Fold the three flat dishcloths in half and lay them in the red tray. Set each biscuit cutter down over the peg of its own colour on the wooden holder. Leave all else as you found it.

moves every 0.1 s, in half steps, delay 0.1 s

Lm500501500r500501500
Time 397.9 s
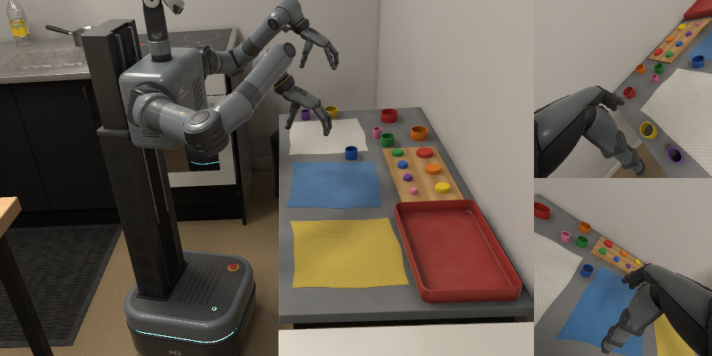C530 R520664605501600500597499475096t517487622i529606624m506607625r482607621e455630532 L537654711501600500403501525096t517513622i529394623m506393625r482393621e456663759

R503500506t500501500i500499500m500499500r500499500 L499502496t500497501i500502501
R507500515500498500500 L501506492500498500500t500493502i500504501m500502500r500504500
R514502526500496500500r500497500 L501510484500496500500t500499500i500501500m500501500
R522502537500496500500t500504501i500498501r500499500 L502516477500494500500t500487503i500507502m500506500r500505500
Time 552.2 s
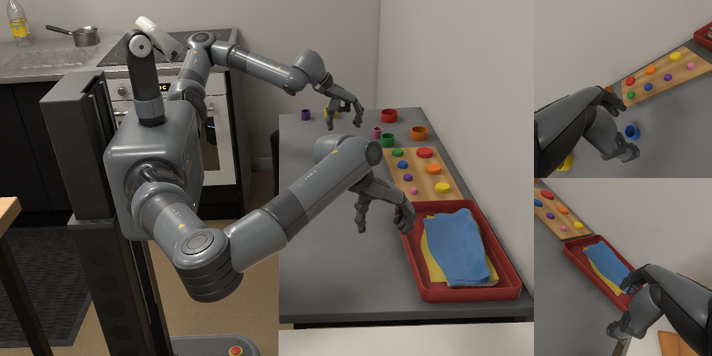C530 R548664479501600500599499517068t517505624i527589625m506589624r484589621e466627407 L545669620500600499404500473068t517495624i527411625m506411624r487460567e437609649

R465494500500494502500m500501500r500501500 L469504592500492500500
R465494500500494502500t500498500i500502500m500502500r500502500 L471504592502490500500
R467494499500496500500m500501500 L471506592502490500500
R467494497500496500500t500498500m500502500r500502500 L471506594500490500500
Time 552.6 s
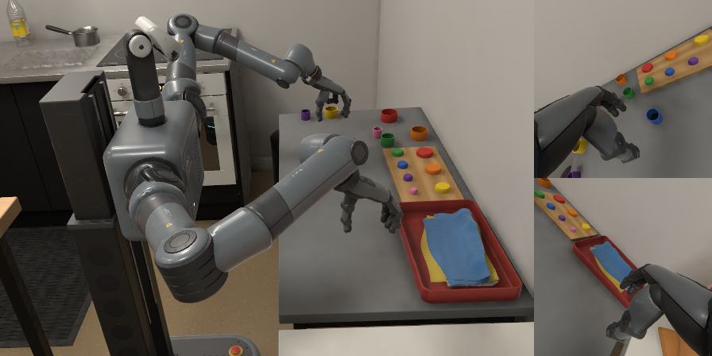C530 R540662479500600500598500521071t517503624i528591625m506591624r483591621e460624405 L539670640500600500406500467068t517495624i527411625m506411624r487460567e428598643

R465494498500494500500i500501500m500501500 L473506594500490500500
R465494500500494500500t500498500i500502500m500502500r500502500 L472506592500492500500
R467494499500496502500r500501500 L472508592500492500500
R467494499500496502500t500498500i500502500m500502500r500502500 L475508593502492500500
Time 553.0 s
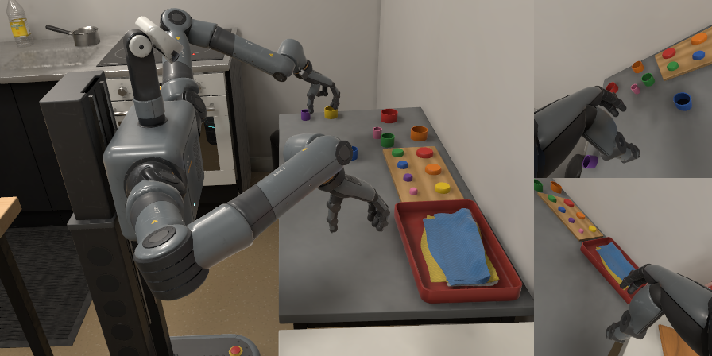C530 R534661479501600500597500524074t516502624i528592625m506592624r483592621e453620403 L534671658500600499408500462068t517495624i527411625m506411624r487460567e425595641

R467494499500494500500r500501500 L476510591502490502500
R469494499500494500500i500501500r500501500 L478510587500490502500
R471494499m500501500r500501500 L479510581500492500500
R473496498500496502500t500499500i500501500m500501500 L481508572500494500500
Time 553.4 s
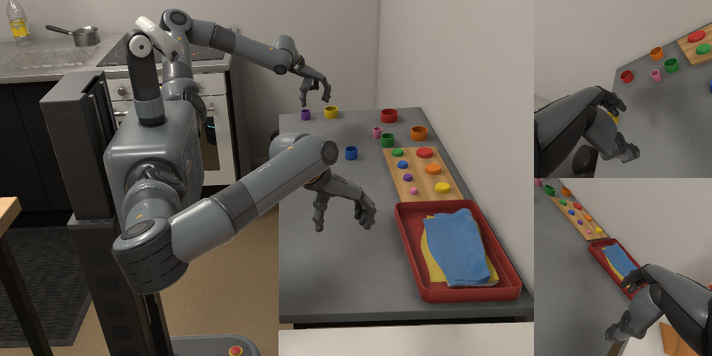C530 R526660479501600500596500528077t516500624i528593625m506594624r483594621e446616403 L529673680500600499411500455068t517495624i527411625m506411624r487460567e426597642

R478496500r500501500 L484506563502494500500
R480496499500496500500 L487506555502494500500
R484496499 L489504546
R486498498502498500500i500501500m500501500r500501500 L492504540500496500500
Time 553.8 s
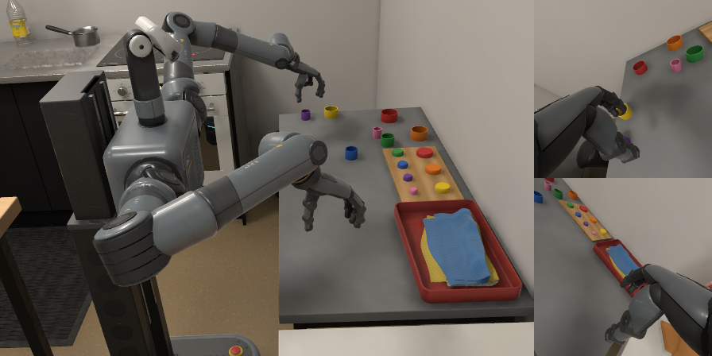C530 R522659479501600500595500531079t516499624i528594625m506594624r483594621e440613403 L527675691500600500412500452068t517495624i527411625m506411624r487460567e427600644

R490498500 L495504529
R492498499 L495502521
L498500512
hold
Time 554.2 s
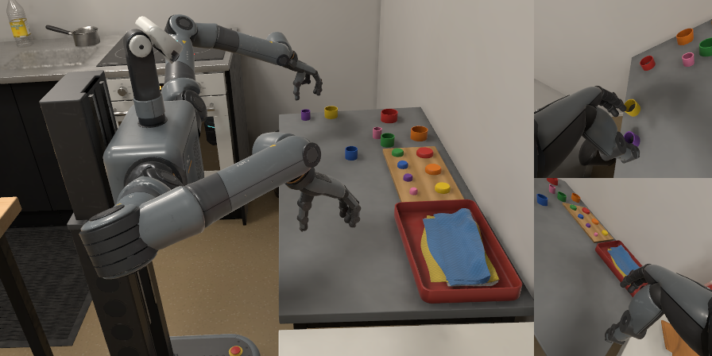C530 R520659479501600500595499531080t516499624i528595625m506595624r483595621e437611404 L526675697500600500413500451068t517495624i527411625m506411624r487460567e428601645

hold
hold
B504500500
B517500500
B533500500
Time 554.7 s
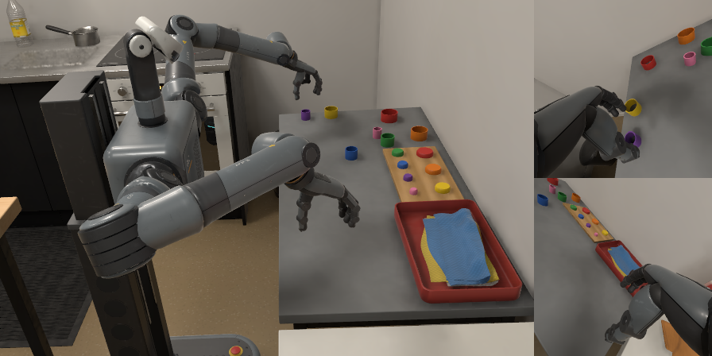C530 R520658479501600500595499531080t516499624i528595625m506595624r483595621e440611404 L526675697500600500413500451068t517495624i527411625m506411624r487460567e431601645

B543500500
B544500500
B535500500
R492496499500498500500 L492496499500498500500 B519500500
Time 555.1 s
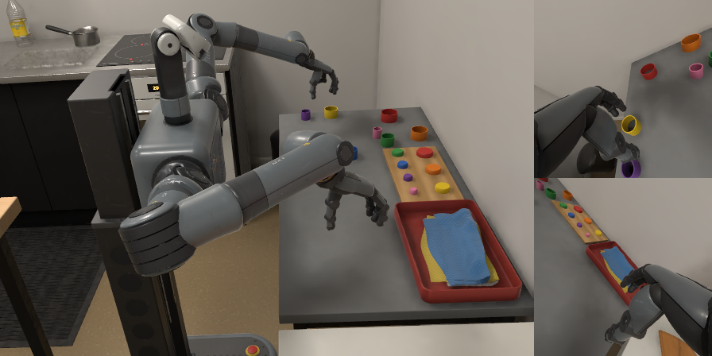C530 R540659478500600500595500531080t516499624i528595625m506595624r483595621e458611404 L546676697500600500413499451068t517495624i527411625m506411624r487460567e449601645

L488494500
hold
hold
hold
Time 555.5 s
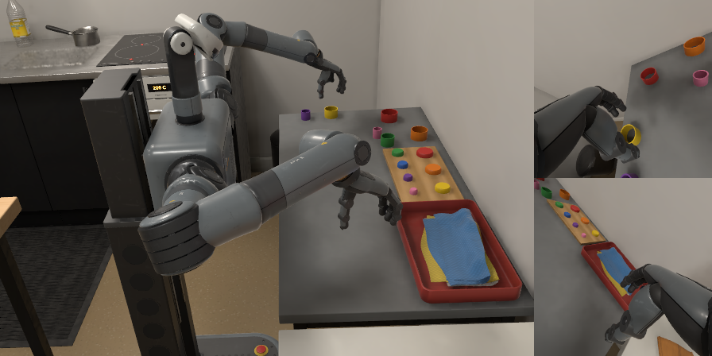C530 R541658478501600500595499532080t516499624i528595625m506595624r483595621e459611404 L546675697500600500413500450068t517495624i527411625m506411624r487460567e450601645

hold
hold
hold
hold
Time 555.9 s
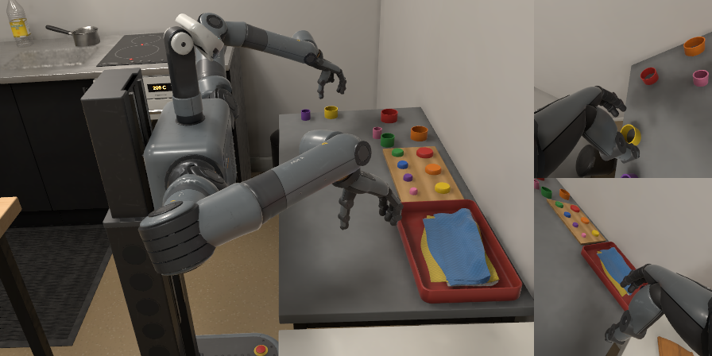C530 R541659478500600500595500532080t516499624i528595625m506595624r483595621e459611404 L547675697500600500413500450068t517495624i527411625m506411624r487460567e450601645

hold
L503504506
L502508514
L502516524
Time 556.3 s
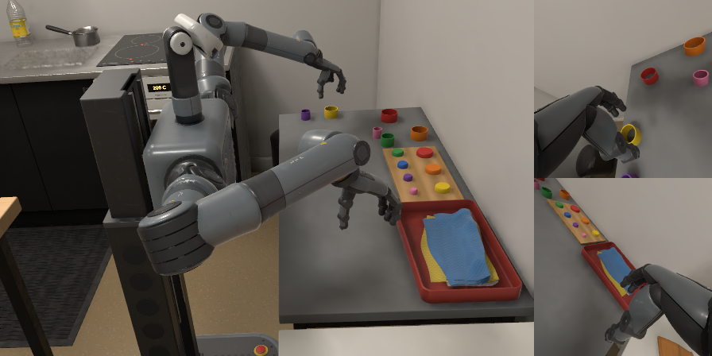C530 R541659478500600500595500532080t516499624i528595625m506595624r483595621e459611404 L548676698500600500413500450068t517495624i527411625m506411624r487460567e450602645

L501522530
L503528530
L503528530
L502532524
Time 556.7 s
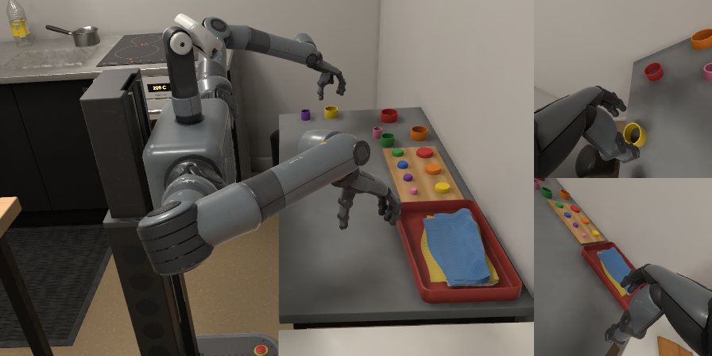C530 R541659478500600500595500532080t516499624i528595625m506595624r483595621e459611404 L548681704500600500413499450068t517495624i527411625m506411624r487460567e454607648

L501534518
L500536512
L499536508
L501536504
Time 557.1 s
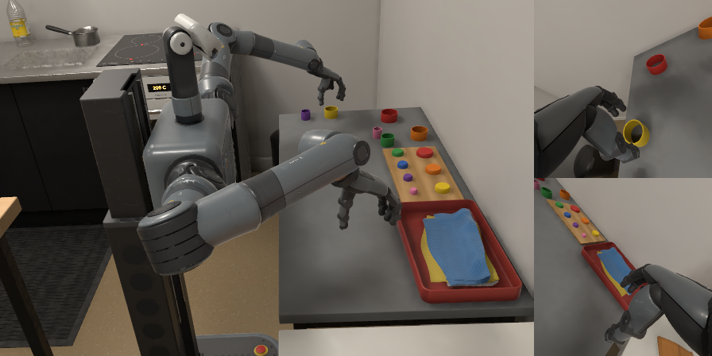C530 R541659478500600500595500532080t516499624i528595625m506595624r483595621e459611404 L548690708500600500413499450068t517495624i527411625m506411624r487460567e457611650

L500532502
L500528500
L498522500
L498516500
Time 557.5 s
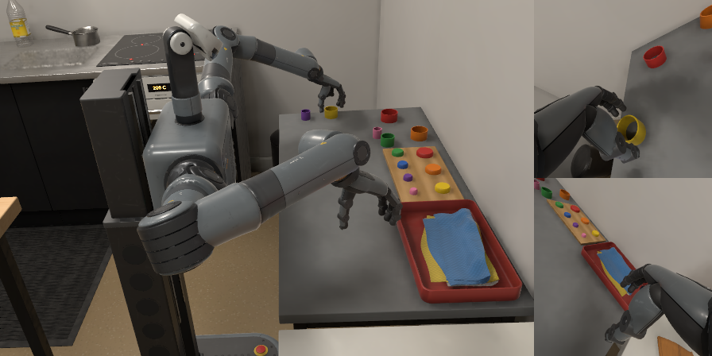C530 R541659478500600500595500532080t516499624i528595625m506595624r483595621e459611404 L549695708500600500413499450068t517495624i527411625m506411624r487460567e458613651

L500510500
L500506500
hold
hold
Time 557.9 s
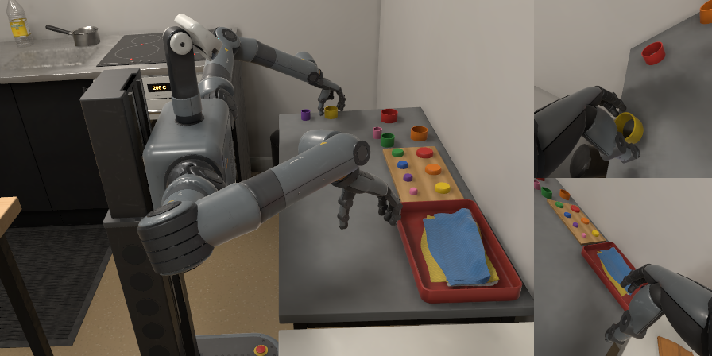C530 R541659478500600500595500532080t516499624i528595625m506595624r483595621e459611404 L548697708500600500413500450068t517495624i527411625m506411624r487460567e458614651

hold
Lt500496500i500504500m500505500
hold
Lt500496500i500504500m500505500
Lt500496500i500504500m500505500
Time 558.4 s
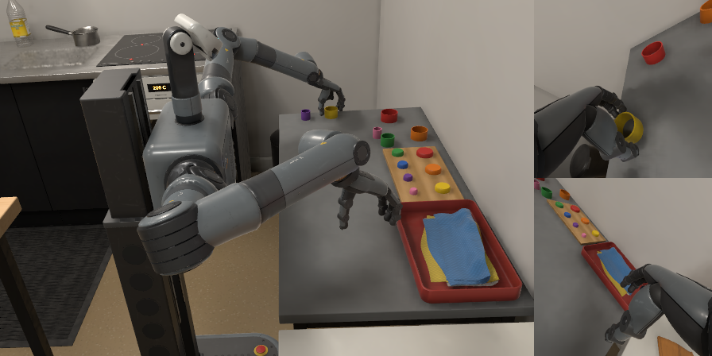C530 R541659478500600500595500532080t516499624i528595625m506595624r483595621e459611404 L548697708500600500413500450060t517491624i527415625m506416624r487460567e458614651

Lt500496500i500504500m500505500
Lt500496500i500504500m500505500
Lt500496500i500505500m500505500
Lt500496500i500505500m500505500
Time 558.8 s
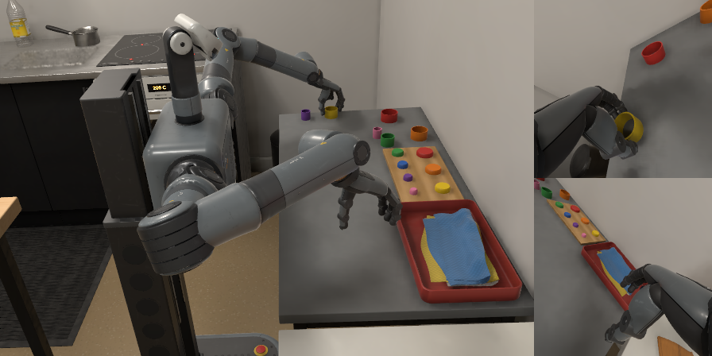C530 R541659478500600500595500532080t516499624i528595625m506595624r483595621e459611404 L548697708500600500413500450051t517487624i527419625m506421625r487460567e458614651

Lt500496500i500505500m500505500
Lt500496500i500505500m500505500
Lt500501500i500502500m500505500
Lt500498500m500501500
Lt500493499i500502499m500501499r500500498
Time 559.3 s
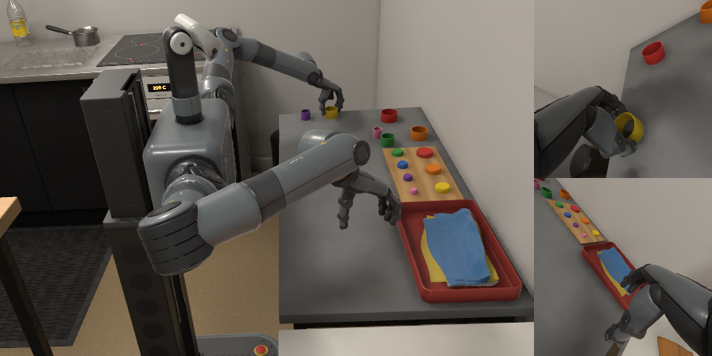C530 R541659478500600500595500532080t516499624i528595625m506595624r483595621e459611404 L548697708500600500413500450045t517487624i526424625m506426625r487460567e458614651

Lt501488499i500505499m500502499r500500497
Lm500504498
Lt501489499i499507500m500506499r500500497
Lr500500497
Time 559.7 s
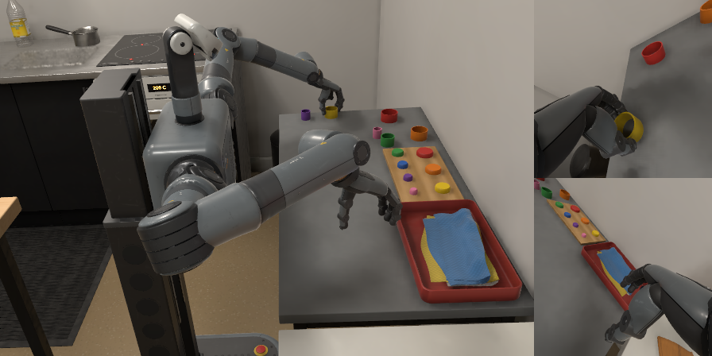C530 R541659478500600500595500532080t516499624i528595625m506595624r483595621e459611404 L548697708500600500413500450043t517484624i526424625m506426624r487460563e458614651

Li499507499
Lr500500497
hold
hold
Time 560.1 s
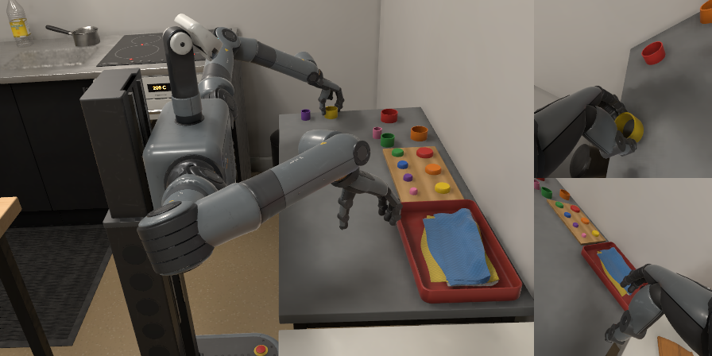C530 R541659478500600500595500532080t516499624i528595625m506595624r483595621e459611404 L548697708500600500413500450042t517484624i526425625m506426625r487459560e458614651

L500492500r500499497
L500484498
L500476498
L500472498
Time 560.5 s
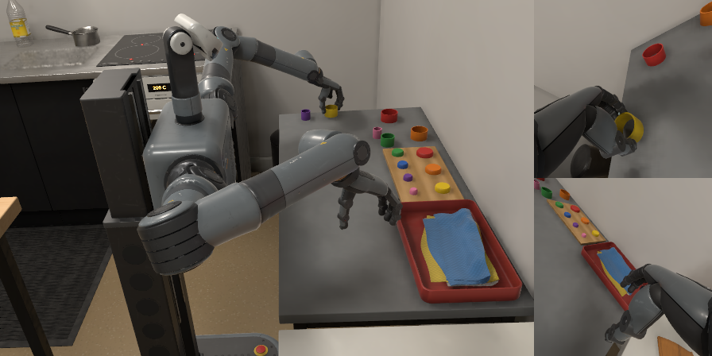C530 R541659478500600500595500532080t516499624i528595625m506595624r483595621e459611404 L548695708500600500413500450042t517484624i526425625m506426625r487459557e458613650

L501466496502502500500r500499499
L505460491
L509454482500502500500
L514452471
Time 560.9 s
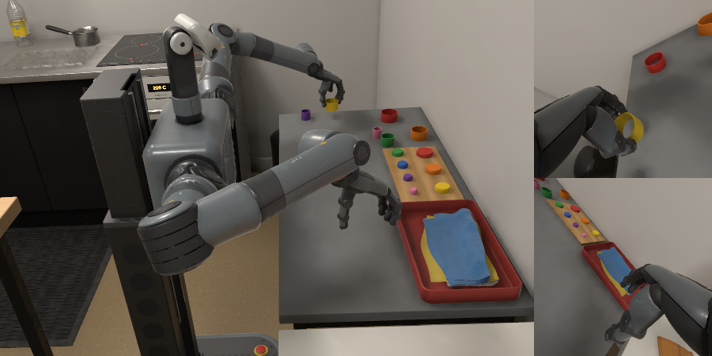C530 R541659478500600500595500532080t516499624i528595625m506595624r483595621e459611404 L549686706500600501413500451042t517484624i526425625m506426625r486458556e456609649

L516464463498504500500
L519476458
L522486452500504500500
L524490447500506500500
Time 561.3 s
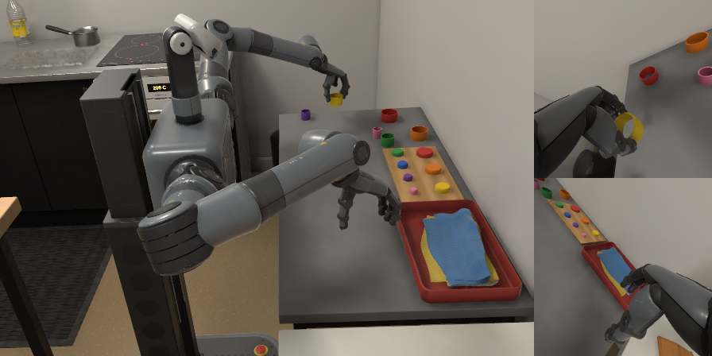C530 R541659478500600500595500532080t516499624i528595625m506595624r483595621e459611404 L554680695500600500411500454042t517484624i526425625m506426625r486458556e454606648

L528492439500506500500
L533494430500506500500
L534494423500506500500
L536494421498506500500
